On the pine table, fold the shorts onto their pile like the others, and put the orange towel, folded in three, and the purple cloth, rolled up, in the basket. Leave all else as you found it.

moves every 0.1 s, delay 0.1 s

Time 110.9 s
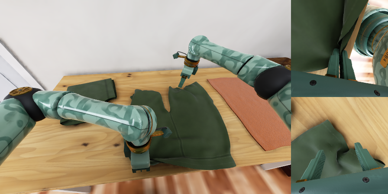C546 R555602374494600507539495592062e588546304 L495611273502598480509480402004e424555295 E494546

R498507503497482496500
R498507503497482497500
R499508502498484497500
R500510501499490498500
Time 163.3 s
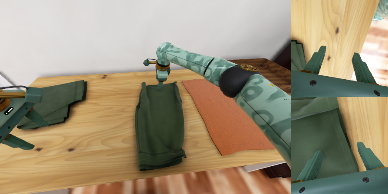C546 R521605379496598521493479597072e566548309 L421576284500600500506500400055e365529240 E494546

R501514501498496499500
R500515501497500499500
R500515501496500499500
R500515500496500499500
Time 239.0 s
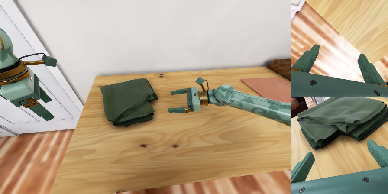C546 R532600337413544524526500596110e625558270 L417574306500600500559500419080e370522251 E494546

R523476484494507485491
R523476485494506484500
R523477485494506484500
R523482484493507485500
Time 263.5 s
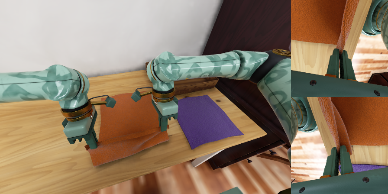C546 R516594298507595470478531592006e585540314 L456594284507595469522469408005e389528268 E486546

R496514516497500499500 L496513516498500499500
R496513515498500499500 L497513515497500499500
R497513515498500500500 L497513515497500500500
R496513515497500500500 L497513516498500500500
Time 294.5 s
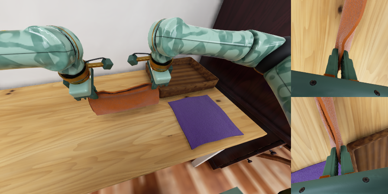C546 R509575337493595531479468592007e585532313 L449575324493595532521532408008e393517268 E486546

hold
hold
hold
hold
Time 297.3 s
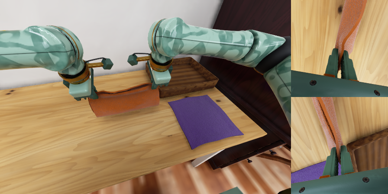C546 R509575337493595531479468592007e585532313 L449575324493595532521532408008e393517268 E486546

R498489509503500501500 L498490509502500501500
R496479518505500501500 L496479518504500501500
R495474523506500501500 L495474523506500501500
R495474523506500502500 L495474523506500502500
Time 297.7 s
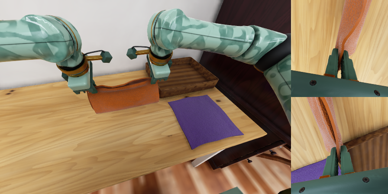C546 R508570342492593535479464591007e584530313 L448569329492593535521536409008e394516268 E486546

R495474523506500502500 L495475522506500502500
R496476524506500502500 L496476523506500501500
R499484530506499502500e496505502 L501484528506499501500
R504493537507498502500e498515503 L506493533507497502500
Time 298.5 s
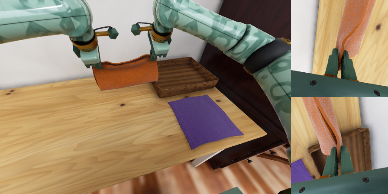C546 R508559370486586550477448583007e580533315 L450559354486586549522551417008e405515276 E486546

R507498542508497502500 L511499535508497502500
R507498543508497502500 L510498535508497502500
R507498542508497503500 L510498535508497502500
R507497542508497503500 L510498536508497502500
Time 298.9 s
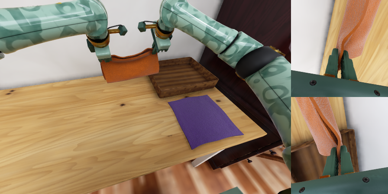C546 R511559388481580557475440576007e578538316 L454558369481580557524560424008e417519282 E486546

R507497542508497503500 L511499536507497502500
R507497542508497502500 L510499536507497502500
R506497542508497502500 L510499536508497502500
R506497539508497502500 L510498534508497502500
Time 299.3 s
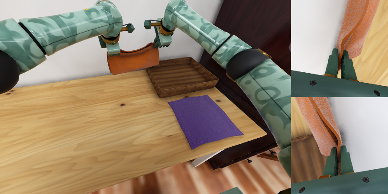C546 R515558405476574563474433569007e573540317 L457558384476574563526567431008e432523287 E486546

R504498524506499502500 L507499520
R502498509 L503498507503499501500
hold
R499498499
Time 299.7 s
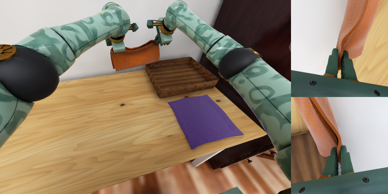C546 R516558414473570566474429565007e567540318 L459558391473570566526571435008e448528288 E486546

hold
B501496498
B502486494
B504472488
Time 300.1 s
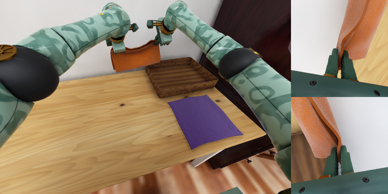C546 R516558414474570567474428565007e567540318 L460558391473570566526572435008e448528288 E486546

B506457482
B507447478
B507442476
B507441475
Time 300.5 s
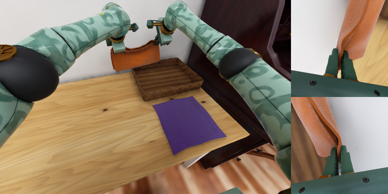C546 R516558414474570566474428565007e563540317 L460558391473570566526572435008e444528286 E486546

B507446477
B506454480
B505466485
B503481492
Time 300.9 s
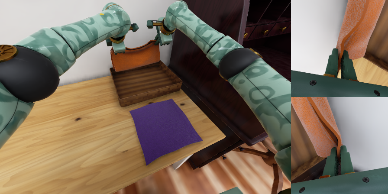C547 R516558414473570566474428565007e564540317 L459558391473570566526572435008e445528287 E486546

hold
L496499498
hold
hold
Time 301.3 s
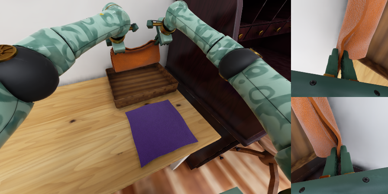C546 R516558414473570567474428565007e568540318 L459558391473570566527572436008e448528288 E486546

hold
hold
hold
hold
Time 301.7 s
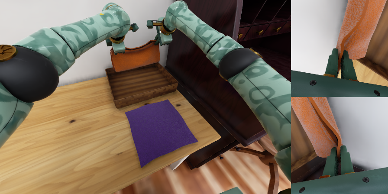C546 R516558414473570567474428565007e567540318 L459558391473570566526572435008e448528288 E486546

hold
hold
hold
hold
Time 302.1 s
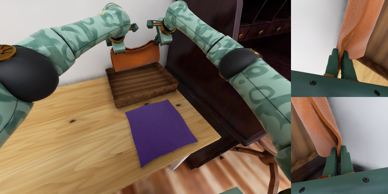C546 R516558414473570567474428565007e567540318 L459558391473570566526572435008e448528288 E486546

hold
hold
hold
hold
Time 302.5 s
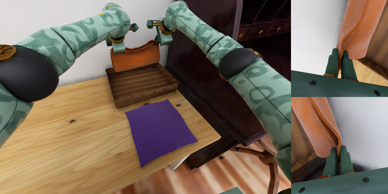C546 R516558414473570567474428565007e567540318 L459558391473570566526572435008e448528288 E486546

hold
hold
hold
hold
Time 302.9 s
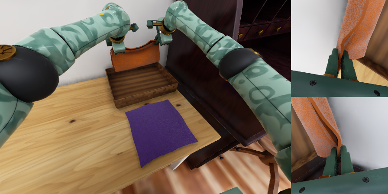C546 R516558414473570567474428565007e567540318 L459558391473570566526572435008e448528288 E486546

hold
hold
hold
hold
hold
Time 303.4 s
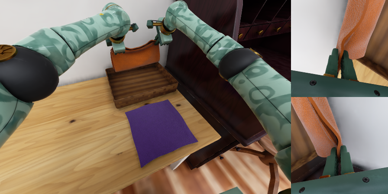C546 R516558414473570567474428565007e567540318 L459558391473570566526572435008e448528288 E486546

R498508504503500502500 L498508504503500501500
R495516509506500503500 L496517509506500503500
R494521513508500503500 L494522512508500503500
R493520512509500503500 L495521512508500503500
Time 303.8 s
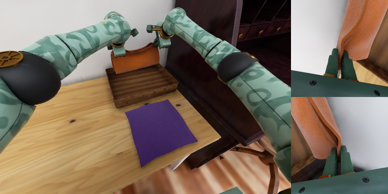C546 R515563416472566570476425561007e567543318 L458563394471565570524576439008e447530288 E486546

R494520511508500503500 L494520510508500503500
R495520510508500503500 L495520509508500503500
R497519507 L496518507
R498517503503500502500 L499516503503500501500
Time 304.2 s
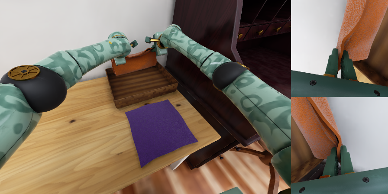C546 R512572421469557576478417552007e566550317 L456572398469556576521583448008e446537289 E486546

R499514500 L501515500
R500516500 L500516500
R500515500501500500500 L500516500501500500500
R500516499 L500516499
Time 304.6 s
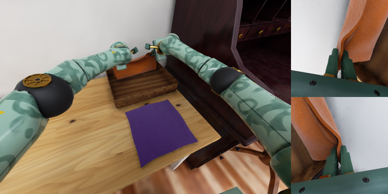C546 R512579422468555577479416551007e566554317 L456579399468555577521584449008e448541289 E486546

R502513493498500499500 L502513493498500499500
R505512487495500498500 L505512486495500498500
R507512483493500497500 L506510483493500497500
R508512483493500497500 L506511483492500497500e490495500
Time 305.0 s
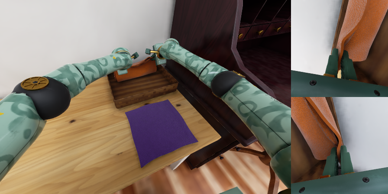C546 R513585419470559575478419555007e568557316 L457585396469559575522581446008e445543289 E486546

R507511484493500497500 L507511483492500497500
R507512484492500497500 L506512483492500497500
R505514485492500497500 L506513485492500497500
R505515487492500497500 L504515487492500497500
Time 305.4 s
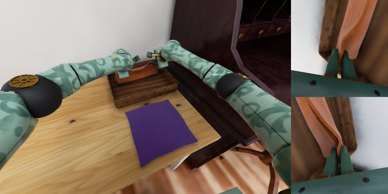C546 R516590412472568568474427563007e572558315 L460590389472568568526573437008e441542289 E486546

R505516488492500496500 L505516488492500497500
R505516488491500496500 L505516488492500497500
R504516488491500497500 L505516488492500496500
R504516489492499497500 L504516488491500496500
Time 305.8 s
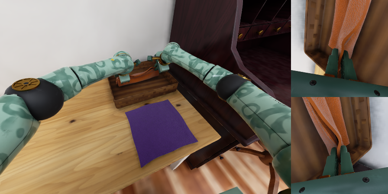C546 R518598407476577559471436571007e573559315 L462597384476577560529564429008e440544289 E486546

R504514491493499497500 L503514490493500497500
R503513492494500497500 L503512493494500498500
R502512493495500498500 L502512494495500498500
R502512494495500498500 L503512494495500498500
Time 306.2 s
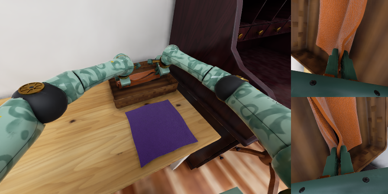C546 R519604404479583552469444577007e572560315 L463604381479583552531556423008e441547289 E486546

R503512494495500498500 L503511494495500498500
R502511494495500498500 L502511494496500498500
R501507496497500498500 L501507495497500499500
hold
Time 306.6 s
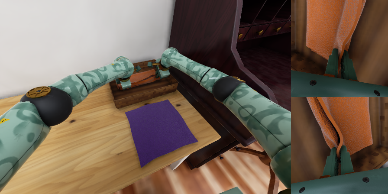C546 R520609401481587546467450580007e570561315 L464609379481587546533550420008e443550289 E486546

hold
hold
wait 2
R502499495498500499500 L502499496499500499500
R504499491497500499500e507496500 L503499492497500499500
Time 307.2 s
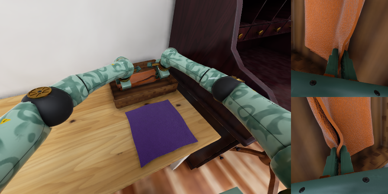C546 R520609401482587546467451580007e570561315 L464609378481587546533549419008e443550289 E486546

R504498490496500499500 L503499489496500499500
R504499490496500498500 L504499489496500498500
R504499489496500498500 L504499489496500498500
R504499490496500498500 L503499490496500499500
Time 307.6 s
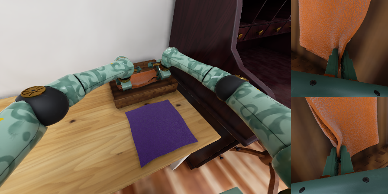C546 R522609397484590541466456583007e572560315 L466609374483590541534545417008e441549289 E486546

R503499493 L503498493497500499500
hold
hold
hold
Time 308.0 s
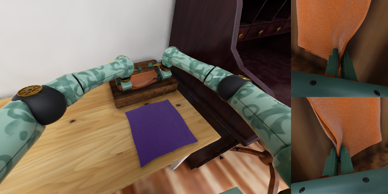C546 R523609395485591539466458584007e574560314 L467609372484591538534541416008e440549289 E486546

hold
hold
R500498499 L501500499
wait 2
R500499499
L500499499
R500499499500500500508 L500499498500500500507
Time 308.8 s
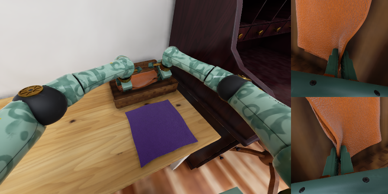C546 R523609395485591539466458584007e574560315 L467609372484591538534541416008e440549289 E486546

R501499497499500500500 L500498496e496495501
R502498495499500500515 L501498495499500500515
R502497494499500500500 L502497494
R503497494499500499507 L503497494499500499507
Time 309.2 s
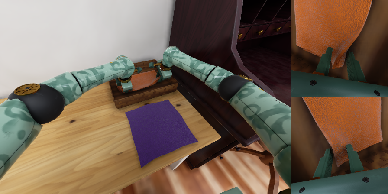C546 R523608394485591538466459585030e575560314 L467608371484591538534541415030e439548289 E486546

R502495493498500499500 L502495494498500499500
R502493493498500499507 L502493493498500499506
R503492493498500499500 L502492493498500499500
R503492493498500499506 L502492493498500499507
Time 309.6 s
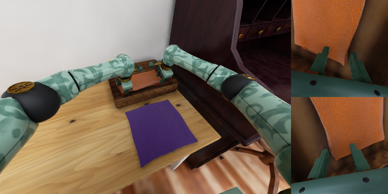C546 R524606391486592536465462585044e576559314 L468606368486592536535538415043e437546289 E486546

R503493493498500499500 L502492493498500499500
R502491493498500499500 L503491493498500500500
R502484495497500499500 L502483495497500500500
R501475496497499499500 L502475496497500499500
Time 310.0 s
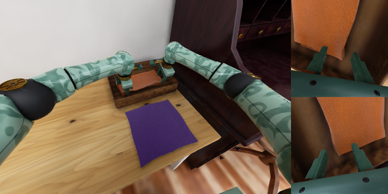C546 R525603389487594533465465587050e578557314 L469603366486593533535536413050e435544289 E486546

R501470496497499499500 L501471496498500499500
R501470496497500499500 L500471496498500499500
R501471496 L501471497497500499500
R501473497498500499500 L501473497497500499500
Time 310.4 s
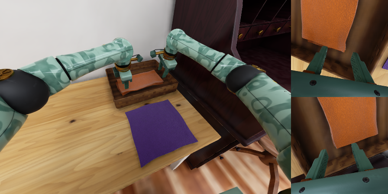C546 R526591388488595529464469588050e577551315 L470591365488595529536532412050e435539289 E486546

R501483498 L501483497
R500493498 L500494498
L500499500
hold
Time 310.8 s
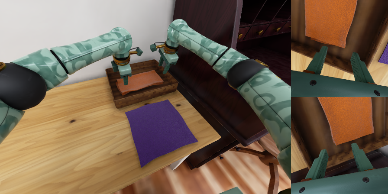C546 R526585387489595528464470588050e577547316 L470585364489596527536530411050e436535289 E486546

hold
B499501500
B493506502
B483515506
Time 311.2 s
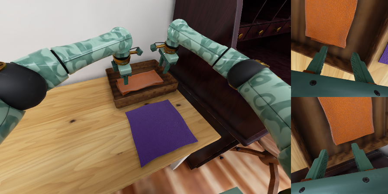C546 R526585387489596527464470588050e577547316 L470585364489596527536530411050e436535289 E486546

B472524510
B464532512
B462534512
B466530512
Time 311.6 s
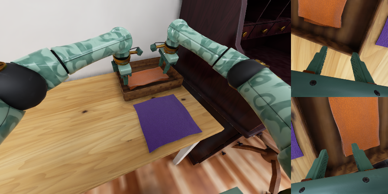C546 R526585387489595527464470588050e579547318 L470585364489596527536530412050e438535292 E486546

B475521509
B486511505
hold
hold
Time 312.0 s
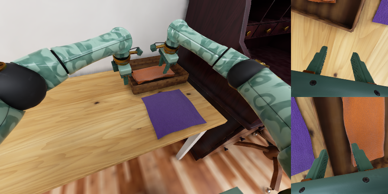C546 R526585387489595528464470588050e577547317 L470585364489595528536530412050e436535290 E486546

hold
hold
hold
hold
